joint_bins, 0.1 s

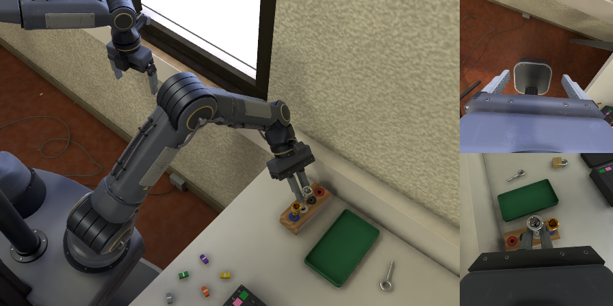R joints 6 38 -25 87 126 -64 -57, 417 -542 99, -31 -61 -73, -89 46 0, 15. L joints -38 35 -3 80 -15 77 41, 446 -15 229, 0 0 -100, 0 -100 0, 110. Torso joints 412. Camera -206 -678 1092, 52 30 -80, 49 -87 0

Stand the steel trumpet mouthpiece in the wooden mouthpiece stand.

129 129 128 128 128 129 129 0 128 128 128 128 128 128 128 255 128
